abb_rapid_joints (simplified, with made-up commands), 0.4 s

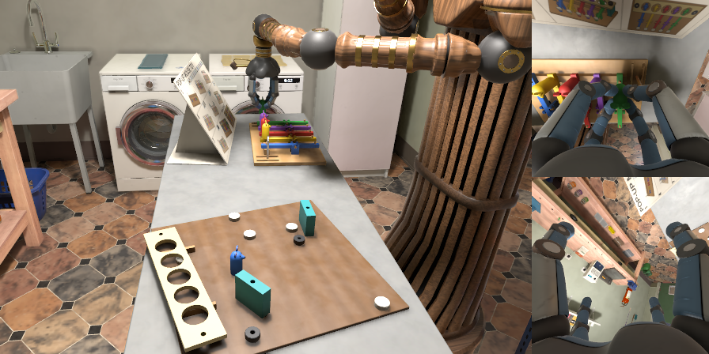R joints -50 115 59 88 -90 -96 -133, 773 -207 614, 57 3 -82, -1 100 3, 195, tips 0 -110 179, 109 0 179, 0 109 179, -109 0 179. L joints -28 87 -87 61 86 -91 -146, 512 -418 123, 0 0 -100, 58 -82 0, 19, tips 0 19 178, 20 0 177, 0 -20 178, -20 0 177. Torso joints 305. Base. Camera 897 1077 611, -23 -85 -46, -97 25 3
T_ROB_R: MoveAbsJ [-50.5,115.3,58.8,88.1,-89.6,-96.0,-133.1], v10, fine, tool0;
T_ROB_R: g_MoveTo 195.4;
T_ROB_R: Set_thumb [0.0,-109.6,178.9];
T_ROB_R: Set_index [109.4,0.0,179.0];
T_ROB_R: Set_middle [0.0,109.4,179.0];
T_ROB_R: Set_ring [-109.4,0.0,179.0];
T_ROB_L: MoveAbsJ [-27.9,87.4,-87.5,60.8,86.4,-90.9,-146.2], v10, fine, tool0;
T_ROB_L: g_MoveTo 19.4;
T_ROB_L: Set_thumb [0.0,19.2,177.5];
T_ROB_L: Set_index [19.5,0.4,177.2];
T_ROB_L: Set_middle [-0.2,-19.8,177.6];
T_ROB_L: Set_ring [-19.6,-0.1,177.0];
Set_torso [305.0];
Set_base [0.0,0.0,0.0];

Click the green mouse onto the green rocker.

T_ROB_L: MoveAbsJ [-27.5,87.3,-87.5,61.2,86.3,-90.9,-146.1], v10, fine, tool0;
T_ROB_L: g_MoveTo 4.7;
T_ROB_L: Set_thumb [0.0,0.2,165.6];
T_ROB_L: Set_index [-7.0,0.4,160.2];
T_ROB_L: Set_middle [-0.2,9.1,158.6];
T_ROB_L: Set_ring [7.3,0.7,159.1];
Set_base [0.0,-0.2,0.0];
